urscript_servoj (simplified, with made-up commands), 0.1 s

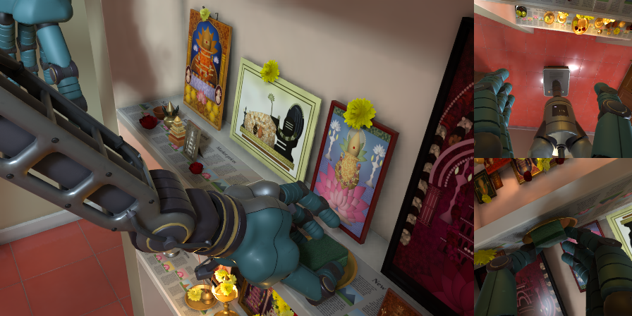R joints 7 30 -8 108 -1 -17 -83, 903 -384 50, 82 -5 -58, 30 89 35, 45, tips 0 -39 232, 37 38 235, 0 35 234, -37 35 234. L joints -24 24 -2 86 -18 78 117, 649 66 242, 0 0 -100, 0 -100 0, 202, tips 0 120 232, 37 -117 234, 0 -117 234, -37 -117 234. Torso joints 394. Camera 414 -779 592, 53 68 -51, 79 -62 0
right: servoj([0.1283, 0.5246, -0.1446, 1.8935, -0.0154, -0.2944, -1.4470])
right: rq_move(198)
right: set_thumb([0.000, -0.039, 0.232])
right: set_index([0.037, 0.038, 0.235])
right: set_middle([0.000, 0.035, 0.234])
right: set_ring([-0.037, 0.035, 0.234])
left: servoj([-0.4113, 0.4152, -0.0310, 1.5067, -0.3205, 1.3642, 2.0414])
left: rq_move(0)
left: set_thumb([0.000, 0.120, 0.232])
left: set_index([0.037, -0.117, 0.234])
left: set_middle([0.000, -0.117, 0.234])
left: set_ring([-0.037, -0.117, 0.234])
set_torso([0.394])

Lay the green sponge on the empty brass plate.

right: servoj([0.1241, 0.5192, -0.1472, 1.8962, -0.0131, -0.2915, -1.4478])
right: rq_move(183)
right: set_thumb([0.000, -0.044, 0.232])
right: set_index([0.037, 0.041, 0.235])
right: set_middle([0.000, 0.040, 0.234])
right: set_ring([-0.037, 0.040, 0.234])
